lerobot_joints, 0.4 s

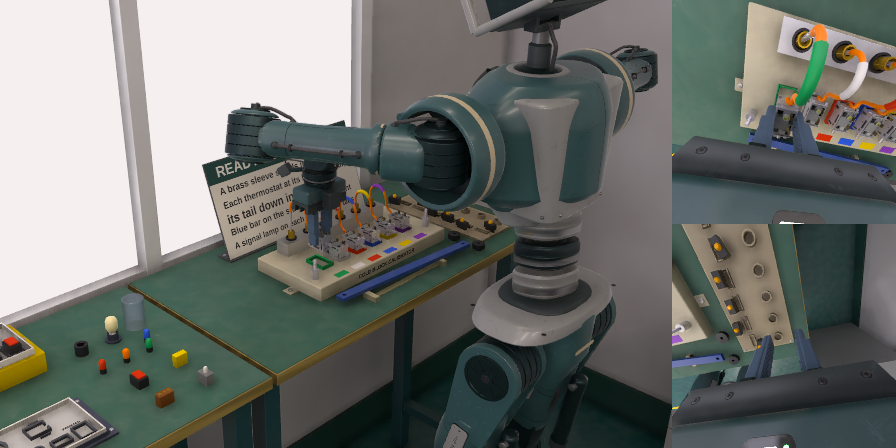R joints 70 83 -81 113 -97 81 -149, 370 -402 127, 0 -1 -100, 0 -100 1, 31. L joints 91 29 -110 100 -93 70 -109, 440 106 90, 0 0 -100, 0 -100 0, 24. Torso joints 492. Base. Camera -692 1211 849, 64 -65 -42, -71 -70 0
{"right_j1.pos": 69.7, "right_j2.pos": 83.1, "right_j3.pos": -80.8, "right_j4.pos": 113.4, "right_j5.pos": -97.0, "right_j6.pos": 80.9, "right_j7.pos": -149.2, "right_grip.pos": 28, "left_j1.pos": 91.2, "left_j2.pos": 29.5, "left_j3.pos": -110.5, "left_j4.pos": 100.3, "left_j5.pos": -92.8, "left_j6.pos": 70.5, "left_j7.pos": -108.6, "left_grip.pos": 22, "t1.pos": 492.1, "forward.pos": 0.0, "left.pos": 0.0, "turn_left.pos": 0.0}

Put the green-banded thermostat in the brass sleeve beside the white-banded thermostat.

{"right_j1.pos": 69.7, "right_j2.pos": 83.1, "right_j3.pos": -80.8, "right_j4.pos": 113.5, "right_j5.pos": -97.0, "right_j6.pos": 80.9, "right_j7.pos": -149.2, "right_grip.pos": 28, "left_j1.pos": 90.1, "left_j2.pos": 29.2, "left_j3.pos": -111.0, "left_j4.pos": 99.6, "left_j5.pos": -93.8, "left_j6.pos": 69.6, "left_j7.pos": -108.5, "left_grip.pos": 14, "t1.pos": 492.2, "forward.pos": 0.0, "left.pos": 0.0, "turn_left.pos": 0.0}
